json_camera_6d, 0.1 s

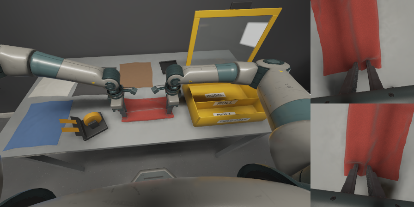R 78 36 703, 0 58 81, -9 -81 58, 24. L -177 54 689, 0 58 82, 10 81 -58, 23. Base. Head -6 54. Camera 1457, 0 -58 -81
{"right": {"position": [0.078, 0.036, 0.703], "rotation": [-0.995, 0.075, -0.058, -0.095, -0.810, 0.579], "gripper": 0.024}, "left": {"position": [-0.177, 0.054, 0.689], "rotation": [0.995, -0.080, 0.057, 0.098, 0.811, -0.577], "gripper": 0.023}, "base": [0.000, 0.000, 0.000], "head": [-0.099, 0.949]}

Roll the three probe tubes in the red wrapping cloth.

{"right": {"position": [0.079, 0.040, 0.703], "rotation": [-0.995, 0.075, -0.058, -0.095, -0.812, 0.575], "gripper": 0.022}, "left": {"position": [-0.177, 0.057, 0.690], "rotation": [0.995, -0.080, 0.057, 0.098, 0.813, -0.575], "gripper": 0.021}, "base": [0.000, 0.000, 0.000], "head": [-0.099, 0.949]}
